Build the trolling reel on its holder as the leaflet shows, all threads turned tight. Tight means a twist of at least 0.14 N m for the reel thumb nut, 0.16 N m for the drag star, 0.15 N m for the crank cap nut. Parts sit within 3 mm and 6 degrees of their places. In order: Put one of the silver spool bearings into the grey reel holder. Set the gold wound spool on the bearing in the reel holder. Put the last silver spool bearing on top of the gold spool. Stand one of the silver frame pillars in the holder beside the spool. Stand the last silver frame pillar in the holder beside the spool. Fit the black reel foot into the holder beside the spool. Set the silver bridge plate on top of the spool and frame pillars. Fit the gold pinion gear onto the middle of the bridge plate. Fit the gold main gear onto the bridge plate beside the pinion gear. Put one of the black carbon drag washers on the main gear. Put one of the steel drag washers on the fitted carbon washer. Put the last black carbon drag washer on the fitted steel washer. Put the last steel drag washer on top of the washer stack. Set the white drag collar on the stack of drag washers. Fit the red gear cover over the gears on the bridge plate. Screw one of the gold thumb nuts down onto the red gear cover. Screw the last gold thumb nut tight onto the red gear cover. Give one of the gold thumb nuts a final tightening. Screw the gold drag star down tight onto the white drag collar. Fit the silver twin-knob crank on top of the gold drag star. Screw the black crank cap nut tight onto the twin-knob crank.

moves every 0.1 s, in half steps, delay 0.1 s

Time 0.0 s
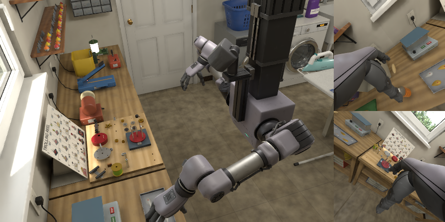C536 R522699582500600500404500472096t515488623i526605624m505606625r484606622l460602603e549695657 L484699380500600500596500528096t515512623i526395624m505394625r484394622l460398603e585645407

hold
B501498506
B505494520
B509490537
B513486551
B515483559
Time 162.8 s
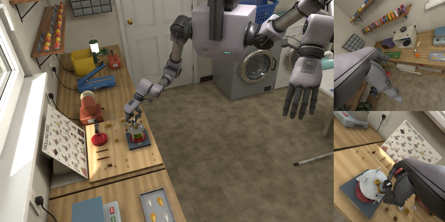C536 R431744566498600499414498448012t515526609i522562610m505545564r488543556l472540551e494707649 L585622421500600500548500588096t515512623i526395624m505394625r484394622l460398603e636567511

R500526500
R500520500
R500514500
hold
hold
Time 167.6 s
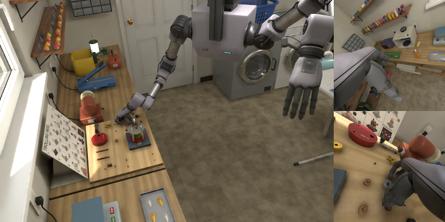C536 R409775599498600500401498515022t515521609i523571610m505543574r489540566l473538559e485702655 L585622421500600500548500588096t515512623i526395624m505394625r484394622l460398603e636567511

hold
Rt500504500i499496500
Rt500505500i499495500
Ri499495500
Ri499495500
Rt500502500i499495500
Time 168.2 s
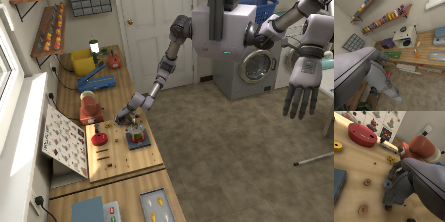C536 R409775599498600500401498515015t515525609i523566610m505543574r489540566l473538559e485702655 L585622421500600500548500588096t515512623i526395624m505394625r484394622l460398603e636567511

Ri499495500
Rt500499499i500499499
Rt501502499i500497498m500500498r500500499l500500499
R500496500t501503499i500497498m500500497r500500497l500500498
R500484500t501505499i500496499m500500497l500500497
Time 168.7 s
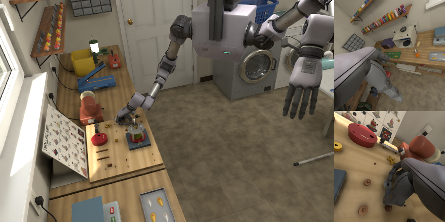C536 R409775599498600500401498515012t515525608i522562609m505543574r489540565l473538559e485702655 L585622421500600500548500588096t515512623i526395624m505394625r484394622l460398603e636567511

R504470498t500505498i499495498m500500497r500500497
R507458489t500506498i499494498m500500497r500500497l500500498
R515446478500498500500t501507498i500493497m500500497l500500498
R524434465t501508497i499492496m500500497r500500497l500500498
R533428454500496500500m500500497l500501498
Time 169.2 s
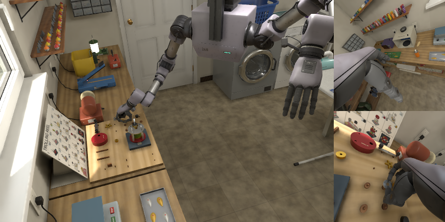C536 R411766596498600500401498514012t515526609i522562610m505543569r489540560l473538555e484700658 L585622421500600500548500588096t515512623i526395624m505394625r484394622l460398603e637567511

R538426445500496500500
R541426441502496500500m500500497r500501498l500501498
R543428438502496498500
R543432438500494498500
R541440441m500501499r500501499l500501499
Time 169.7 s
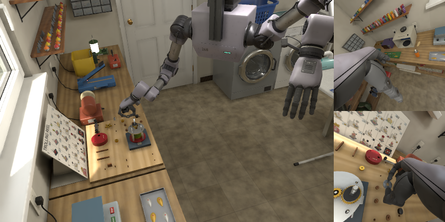C536 R421745581498600500401498511012t515526609i522562610m505543564r488541557l473539552e489706649 L585622421500600500548500588096t515512623i526395624m505394625r484394622l460398603e636567511

R539454443500496500500
R538470447500496500500
R528494462
R515514478500498498500
R507518491
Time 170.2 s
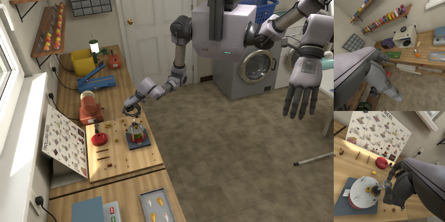C536 R431735568498600500400498508012t515526609i522562610m505544563r488542556l472540551e502712629 L585622421500600500548500588096t515512623i526395624m505394625r484394622l460398603e636567511

R502510500
hold
hold
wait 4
R498502500
R496506500
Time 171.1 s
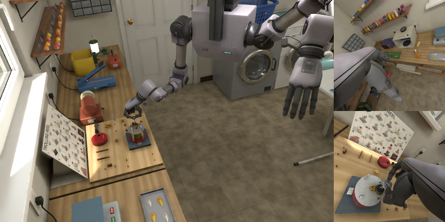C536 R432737566499600500400499507012t515526609i522562610m505544563r488542556l472540551e503713629 L585622421500600500548500588096t515512623i526395624m505394625r484394622l460398603e637567511

hold
hold
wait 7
R500502502
R500504502
R500504500
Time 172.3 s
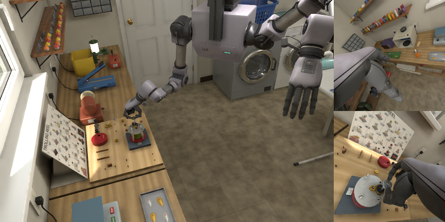C536 R432738567499600500400499507012t515526609i522562610m505544563r488542556l472540551e503712629 L585622421500600500548500588096t515512623i526395624m505394625r484394622l460398603e636567511

hold
R500504500
hold
R500504500
R500504500
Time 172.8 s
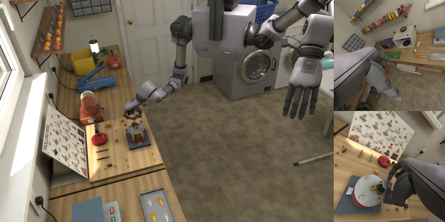C536 R432739567499600500400499507012t515526609i522562610m505544563r488542556l472540551e503712629 L585622421500600500548500588096t515512623i526395624m505394625r484394622l460398603e636567511

R500506500
R500506500
R500510500
R500514500
R500520500
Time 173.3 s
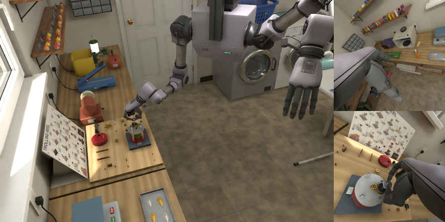C536 R432742567499600500400499507012t515526609i522562610m505544563r488542556l472540551e504712630 L585622421500600500548500588096t515512623i526395624m505394625r484394622l460398603e636567511

R500526500
R500526500
R500522500
R500518500
R500514500
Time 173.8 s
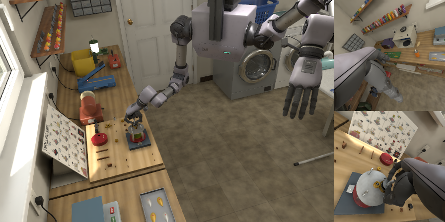C536 R431748567499600500400499507012t515526609i522562610m505544563r488542556l472540551e505712630 L585622421500600500548500588096t515512623i526395624m505394625r484394622l460398603e636567511

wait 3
Rt501504499i500495498r500501500
Rt500501500i500499500r500501500
Rt500499500i500501500r500499500
Rr500499500
Rt500498500i500502500
